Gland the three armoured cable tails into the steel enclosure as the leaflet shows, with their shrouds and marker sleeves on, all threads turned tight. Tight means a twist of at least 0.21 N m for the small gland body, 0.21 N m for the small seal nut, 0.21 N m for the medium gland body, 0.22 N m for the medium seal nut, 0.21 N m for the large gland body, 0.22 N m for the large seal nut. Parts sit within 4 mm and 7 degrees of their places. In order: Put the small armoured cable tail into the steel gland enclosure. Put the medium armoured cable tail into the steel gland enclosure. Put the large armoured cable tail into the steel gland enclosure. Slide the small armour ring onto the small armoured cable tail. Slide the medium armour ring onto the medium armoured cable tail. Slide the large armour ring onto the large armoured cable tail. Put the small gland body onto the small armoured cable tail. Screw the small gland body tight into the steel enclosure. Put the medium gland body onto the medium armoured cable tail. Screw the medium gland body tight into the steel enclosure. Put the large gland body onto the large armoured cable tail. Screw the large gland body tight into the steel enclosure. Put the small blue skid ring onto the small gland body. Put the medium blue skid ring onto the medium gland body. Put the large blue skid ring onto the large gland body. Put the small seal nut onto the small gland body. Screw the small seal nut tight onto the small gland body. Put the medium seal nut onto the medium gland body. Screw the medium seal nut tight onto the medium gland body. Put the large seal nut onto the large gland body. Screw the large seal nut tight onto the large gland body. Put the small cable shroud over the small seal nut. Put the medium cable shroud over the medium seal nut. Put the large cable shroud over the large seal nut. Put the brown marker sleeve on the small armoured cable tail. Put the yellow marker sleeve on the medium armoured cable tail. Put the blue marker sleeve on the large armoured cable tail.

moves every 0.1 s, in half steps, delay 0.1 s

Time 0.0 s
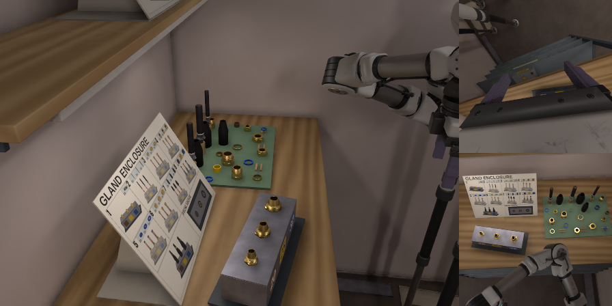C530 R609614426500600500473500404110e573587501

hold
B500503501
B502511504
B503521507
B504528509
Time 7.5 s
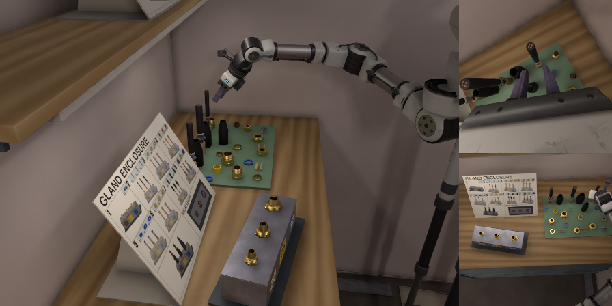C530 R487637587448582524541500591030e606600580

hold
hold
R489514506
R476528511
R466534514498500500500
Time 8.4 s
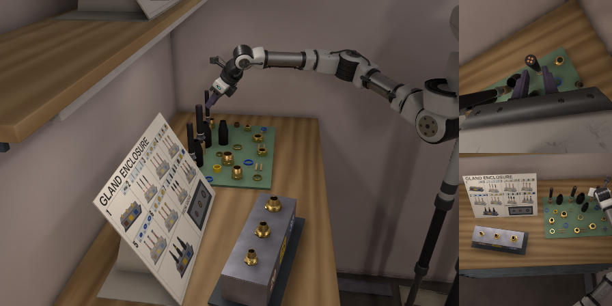C530 R479644591448582523541501591026e599605577

R483506507
R492500503
R498500500
hold
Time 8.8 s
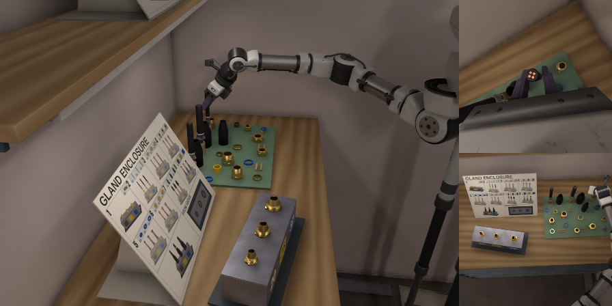C530 R475647592448582523541501591026e595607575

R500500500500500500473
hold
hold
hold
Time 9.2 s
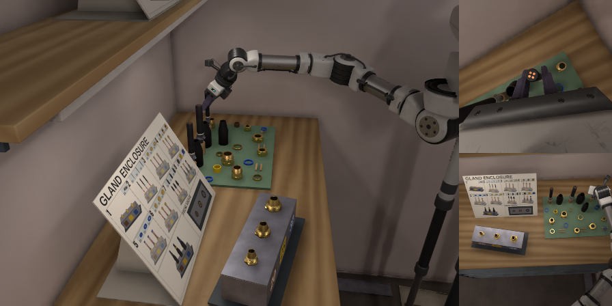C530 R475647592448582523541501591017e595607575

hold
hold
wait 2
R500476500
R500452500
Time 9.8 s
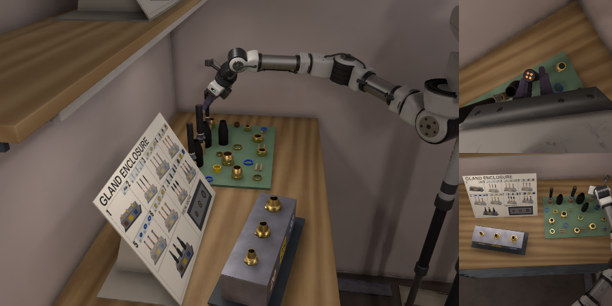C530 R475646592448582523541500591015e595607575

R500438498
R501434496
R505430483
R512428465
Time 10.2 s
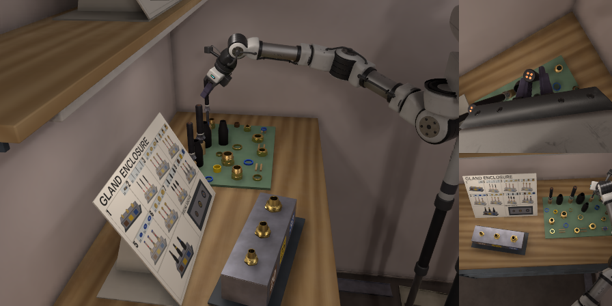C530 R475633592448582523541500591015e594602573

R517426446500498500500
R520428433
R522434423500496500500
R523444414500496500500
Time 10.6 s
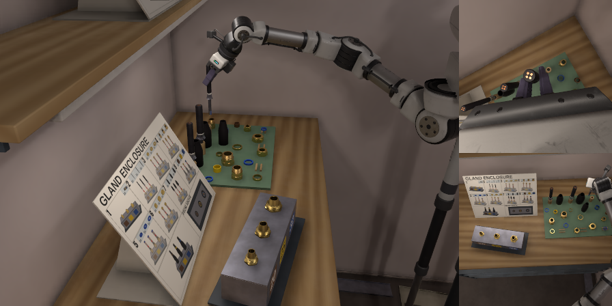C530 R479618579447582522540500592015e597593571

R521458407500496500500e503486495
R520468401500494498500e493500495
R518482397500494498500e485510495
R515490395500494500500e484508493
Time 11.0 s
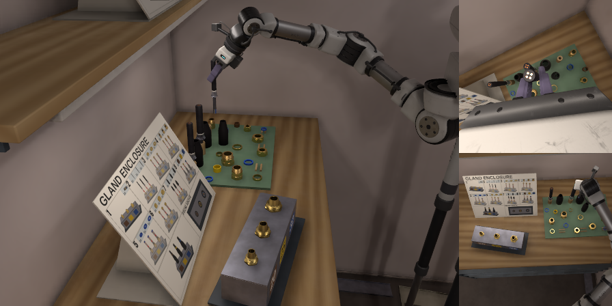C530 R484609559447582521536500593015e598588570

R515500395500494500500
R515506395498494500500
R515506394498492500500
R515506394500492498500e466514480
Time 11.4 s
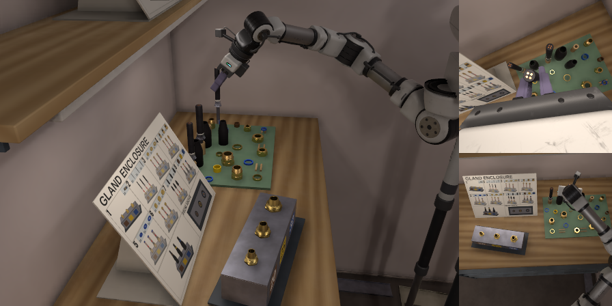C530 R488609537445582518532500595015e595588568

R517506393500494498500e461518477
R515510395500494500500e467506474
R515508395500494500500
R515506395500494500500
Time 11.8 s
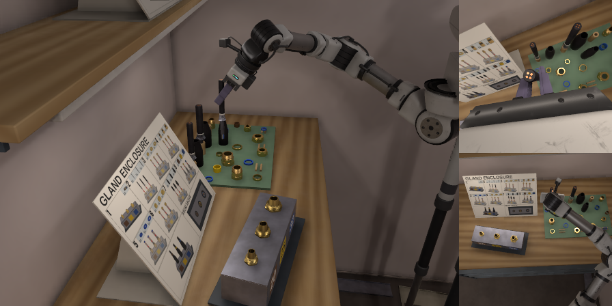C530 R492611514445582516527500596015e588590563

R515506394500494500500
R515506394500492500500
R517506395500492500500
R517506395500494500500e462498448
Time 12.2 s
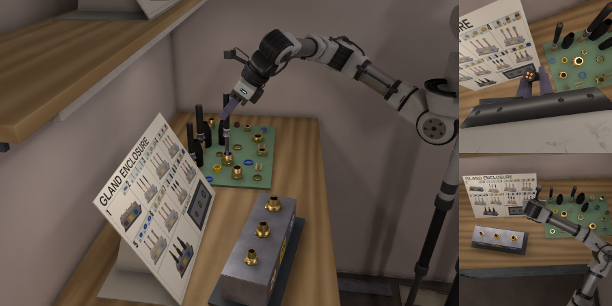C530 R495612491444582513522500597015e581587554

R517508395500494500500e451520442
R515508394500494498500e452522436
R515508394500494500500
R515506395500492500500
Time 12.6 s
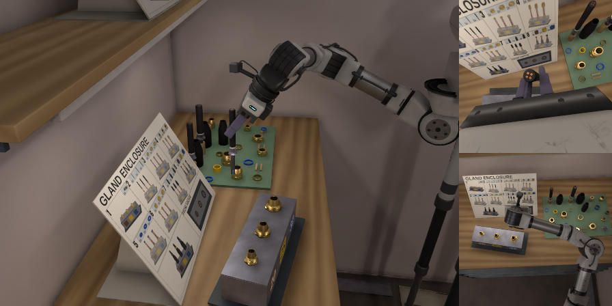C530 R499614469444582511518499598015e572589541

R517506395498492500500
R517506395498494500500
R515506395500494500500
R517504395500494500500
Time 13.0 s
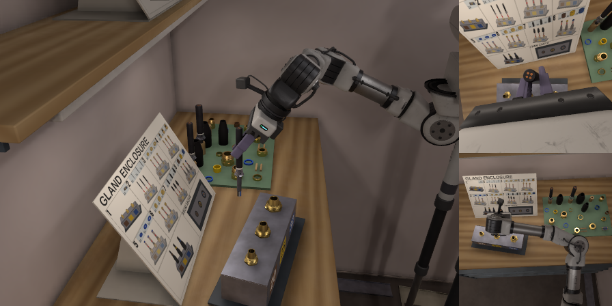C530 R503615446444582508513500599015e566588526

R517506395500494502500
R517508395500494502500
R517510395500494500500
R516512399498494500500
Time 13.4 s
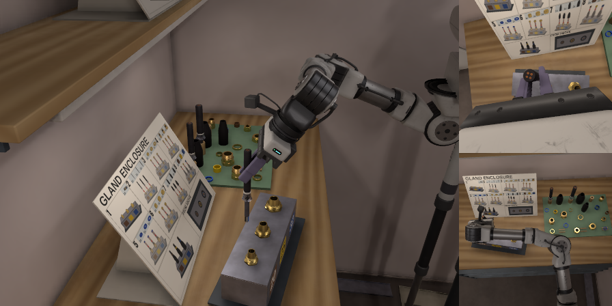C530 R506617424443582506509499600015e563588507

R515512416
R513508437
R508504466500498500500
hold
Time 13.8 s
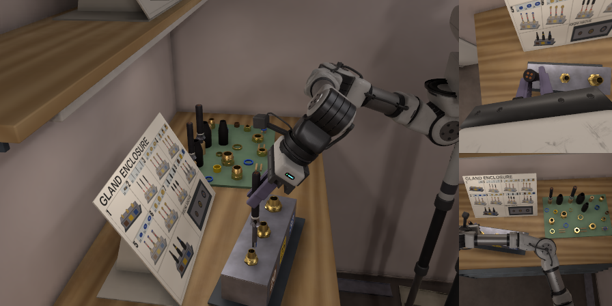C530 R509619407443582504507500600015e563589491

hold
hold
hold
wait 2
R496502501
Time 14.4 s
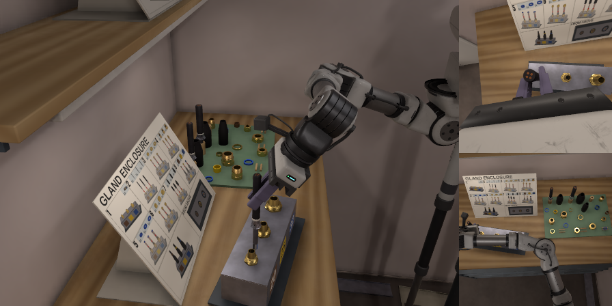C530 R509619407443582504506500600015e563589490

R492506499
R492510499
R496512501
R498512500
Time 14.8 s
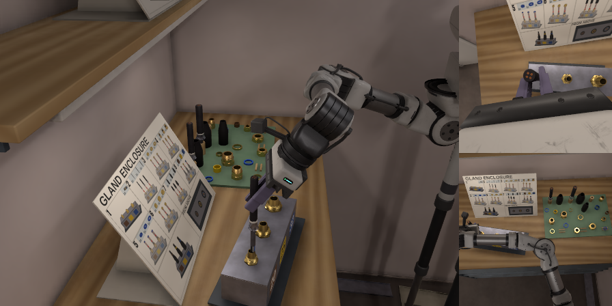C530 R508621407443582504506500600015e563590490

R500512500
hold
R498512500
hold
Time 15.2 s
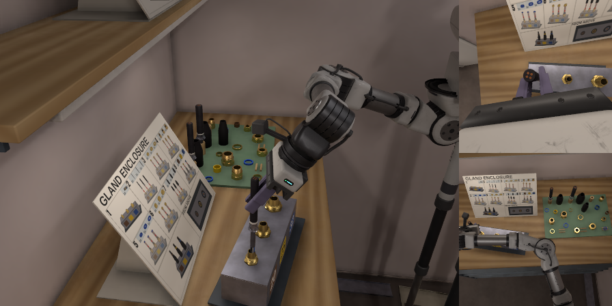C530 R508621407443582504506500600015e563590490

hold
R496508499
R494504499
R495504497
R497504496
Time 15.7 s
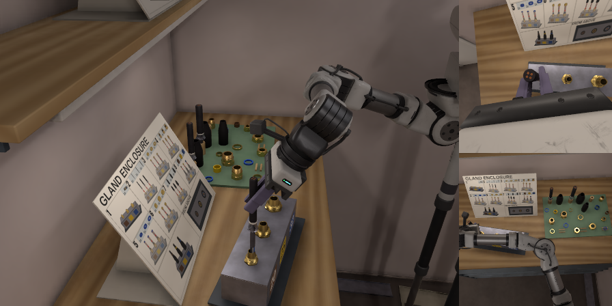C530 R508621407444582504506500600015e563590490

R501504496
R504504497
hold
R504504499
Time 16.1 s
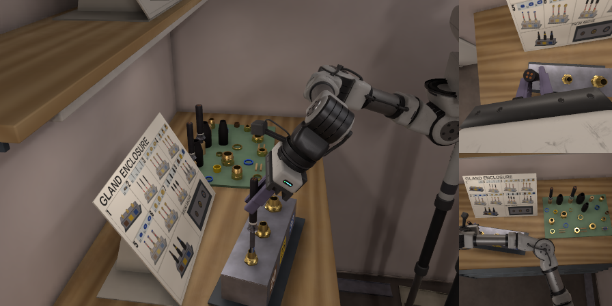C530 R508621407443582504507499600015e563590490

R504504501
R505504503
R501506506
R499506506
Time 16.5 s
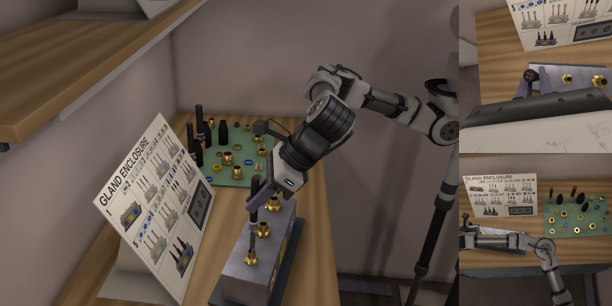C530 R508621407442581503506500600015e563590491

R495506505
R492504501
R495498497
R497498494
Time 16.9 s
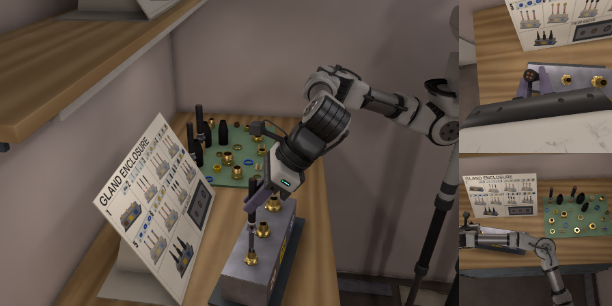C530 R507622408444582504506500600015e563590491

R499500492
R501500492
R503500493
R507500493
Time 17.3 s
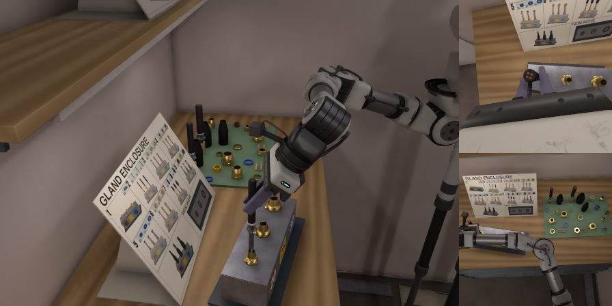C530 R507622407444582505507498600015e563590489

R508500497
R508500499
R507500503
R505500505
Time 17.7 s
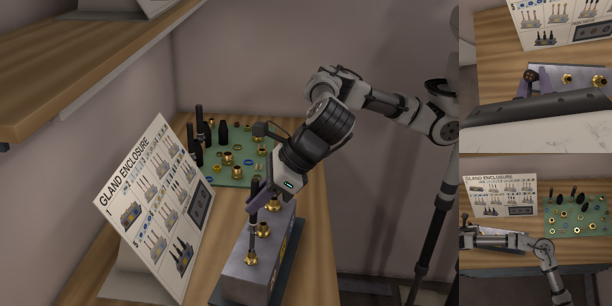C530 R508622407442582505507499600015e563590490

R501502506
R497502507
R493500505
R490500502
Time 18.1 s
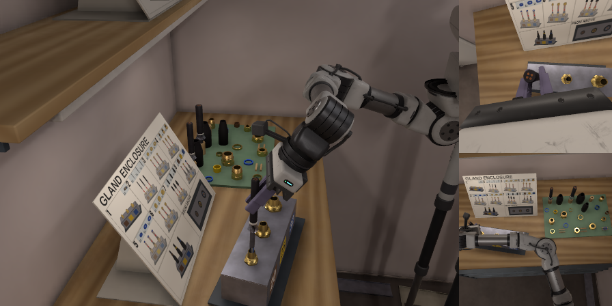C530 R508622408443582503506500600015e563590491

R491500498
R493500495
R497502494
R501504496
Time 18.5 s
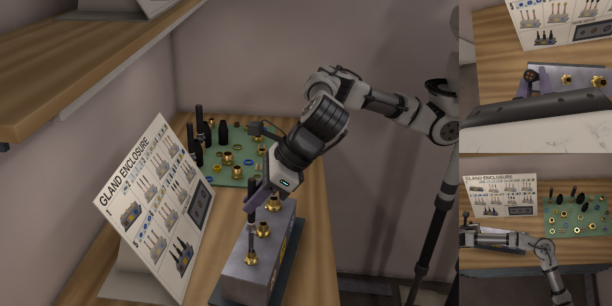C530 R507622407444583504506499600015e563590490

R504506497
R504506499
hold
hold
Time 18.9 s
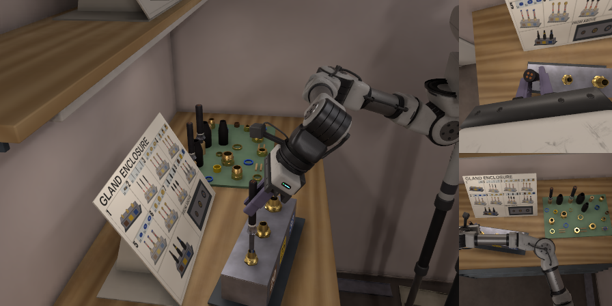C530 R508623407443582504507500600015e563591490

R502500498
hold
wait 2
R502520500
R500540500
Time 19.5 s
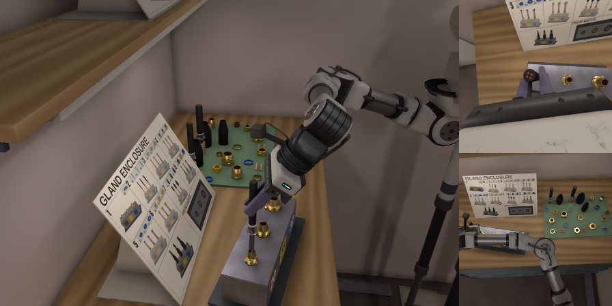C530 R508623407443582504506499600015e563591490

R498554500
R498556500
R500548500
R500538500
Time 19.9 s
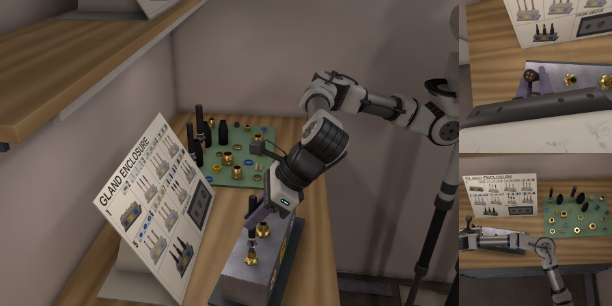C530 R508633407443582504506499600015e561595492

R500526500
R500518498
hold
R500502498
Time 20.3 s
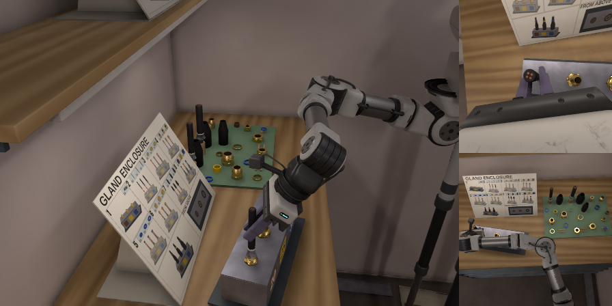C530 R508640407443582504507500600015e560598492

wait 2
R500502498500500498512
hold
R500502498498500500500
hold
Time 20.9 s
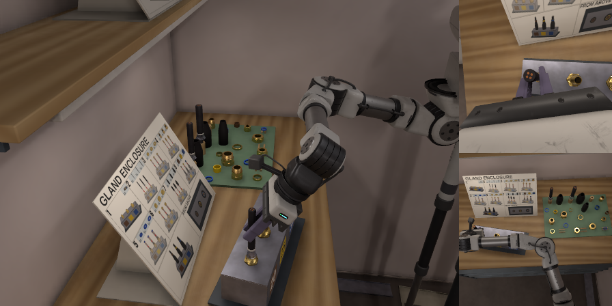C530 R508640407444583504507499600015e560598492

R500502500
hold
hold
hold
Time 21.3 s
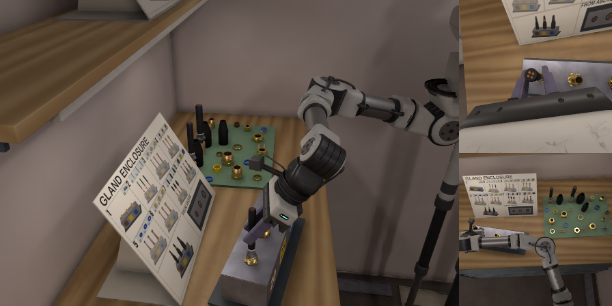C530 R508640407443582504507500600027e560598492

hold
R524490500e498502502
R551480499e501492506
R576476502
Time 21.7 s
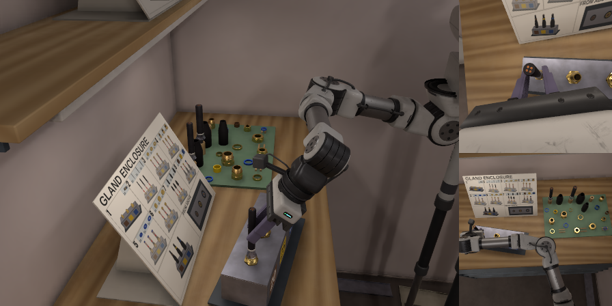C530 R511639407443582503506500600027e560598493

R591476508500500500504
R595478521
R590478536
R572480560502502498500
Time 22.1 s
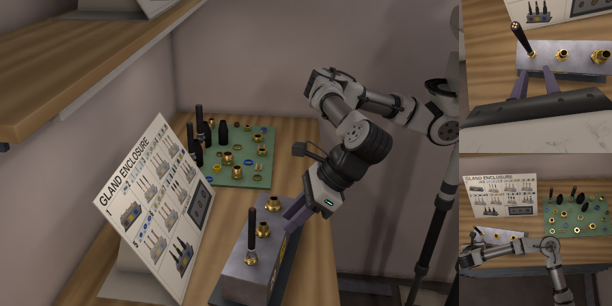C530 R530634410443582503506501600031e561594497

R548482583502504498500
R513488595
R486496600502504500500
R466502600502504498500
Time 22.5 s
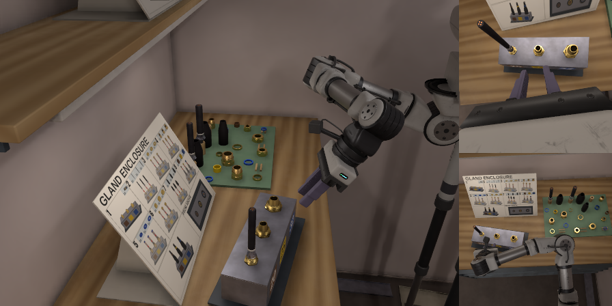C530 R537630428443582504508500600031e562590512

R455502596500504498500e516520589
R450502593500504500500
R447504589500504500500
R447504589500504500500
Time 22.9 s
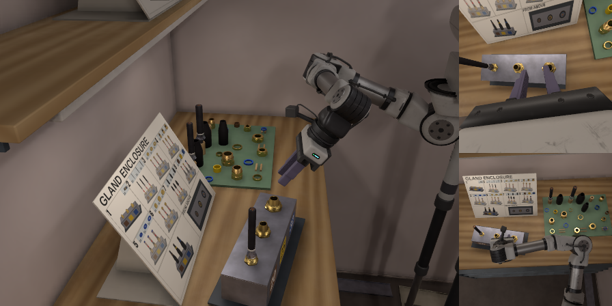C530 R528631448443582506511500599031e566594531

R448504591500504500500
R448504591
R447504589500502500500
R447502589500504500500
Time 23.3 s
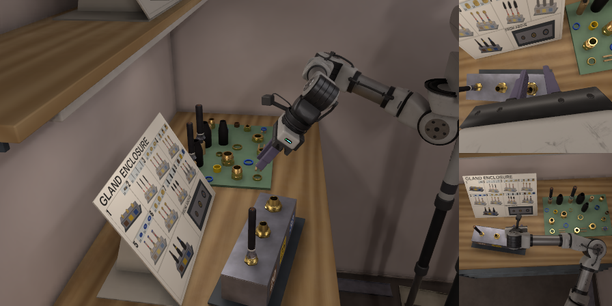C530 R516631468444582507513500599031e572597547

R450502591
R450504591500504500500
R448504591
R447504589500504502500
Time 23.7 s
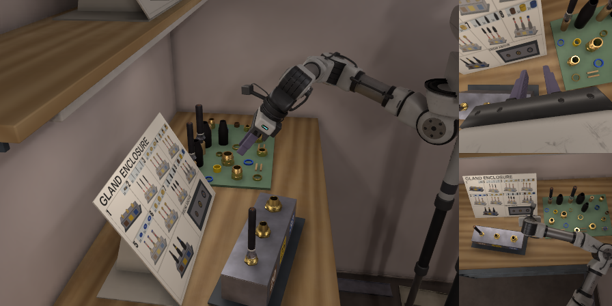C530 R505632487444582508515500599031e579601558

R447504589
R448504591500504500500
R447504589
R444506583500502500500
